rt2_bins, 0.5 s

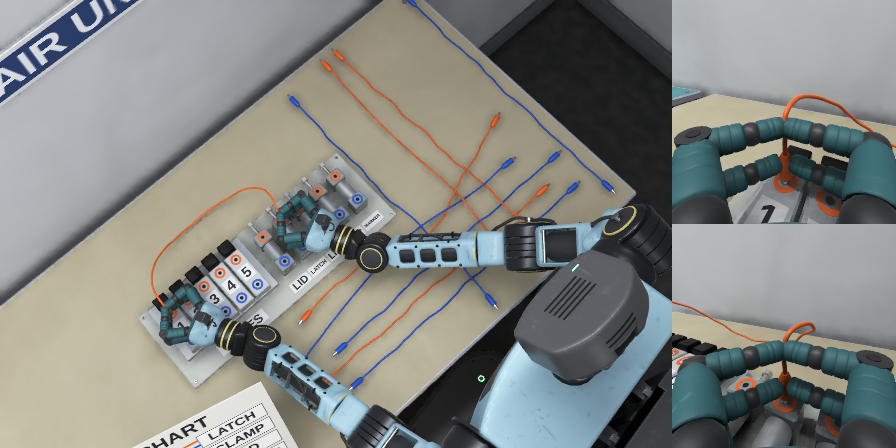R 656 14 93, 96 29 0, 29 -96 0, 0, tips 19 -5 108, 19 6 108, -19 10 108, -19 -8 108. L 704 302 94, 96 30 -1, 30 -96 -2, 0, tips 19 5 106, 19 -5 107, -19 -9 107, -19 11 108. Base. Camera 133 336 1703, 24 -22 -94, -77 -64 -4

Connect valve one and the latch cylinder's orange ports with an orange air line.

0 128 128 124 128 128 128 255 128 128 128 128 128 128 128 128 128 128 128 128 129 128 119 128 128 128 254 128 128 128 128 128 128 128 128 128 128 128 128 128 128 128
